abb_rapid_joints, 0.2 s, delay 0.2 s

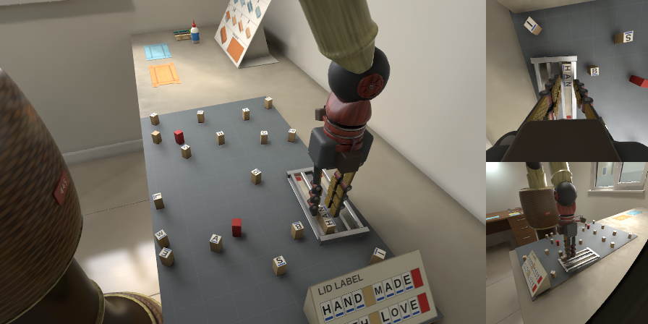R joints 4 51 30 69 -1 31 85, 674 -46 62, -2 -1 -100, -100 -2 2, 28. Torso joints 416. Camera 443 -407 522, 14 75 -65, 98 -20 -2
MoveAbsJ [4.0,51.2,29.9,68.8,-0.7,30.9,85.4], vmax, fine, tool0;
g_MoveTo 27.5;
Set_torso [415.5];

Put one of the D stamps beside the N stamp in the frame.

MoveAbsJ [1.3,42.4,32.2,76.7,-1.1,29.4,75.1], vmax, fine, tool0;
